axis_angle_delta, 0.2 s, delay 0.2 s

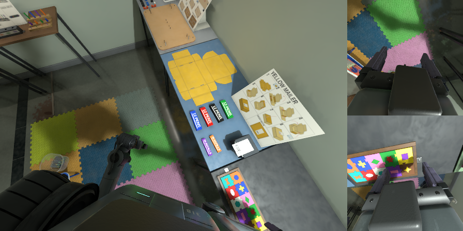R -16 -561 121, 0 1 -100, -79 -61 0, 90. L 200 250 58, 0 0 -100, 0 -100 0, 94. Base. Camera 210 15 835, 30 9 -95, 29 -96 0

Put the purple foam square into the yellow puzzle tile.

right position: 0.0 0.0 0.5; rotation: 0.96 -0.26 -0.14 0.2; gripper: 9.4
left position: 0.0 0.0 0.0
base: 0.0 0.0 0.0
